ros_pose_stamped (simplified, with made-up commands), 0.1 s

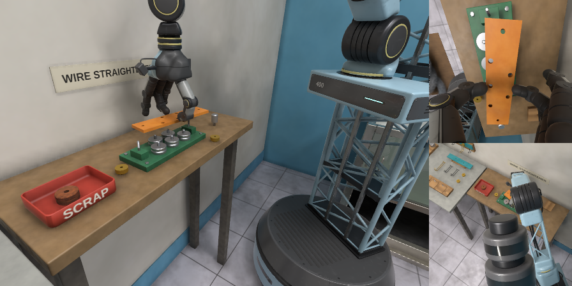R 687 -43 87, -1 0 -100, 49 -87 0, 46, tips 0 -37 159, 30 95 176, 0 32 161, -30 95 176. Camera 785 585 307, -31 -85 -43, -95 32 4
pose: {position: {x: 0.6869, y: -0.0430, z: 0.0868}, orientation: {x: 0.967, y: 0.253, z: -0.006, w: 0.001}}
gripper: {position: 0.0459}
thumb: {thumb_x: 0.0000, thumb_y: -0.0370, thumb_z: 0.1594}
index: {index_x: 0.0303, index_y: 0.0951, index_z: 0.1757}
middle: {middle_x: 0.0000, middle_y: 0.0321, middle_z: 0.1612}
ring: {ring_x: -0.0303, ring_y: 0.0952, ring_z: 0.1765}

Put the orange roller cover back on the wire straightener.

pose: {position: {x: 0.7078, y: -0.0200, z: 0.0827}, orientation: {x: 0.948, y: 0.320, z: -0.001, w: -0.001}}
gripper: {position: 0.0310}
thumb: {thumb_x: 0.0000, thumb_y: -0.0221, thumb_z: 0.1525}
index: {index_x: 0.0303, index_y: 0.0952, index_z: 0.1757}
middle: {middle_x: 0.0000, middle_y: 0.0092, middle_z: 0.1510}
ring: {ring_x: -0.0303, ring_y: 0.0950, ring_z: 0.1766}
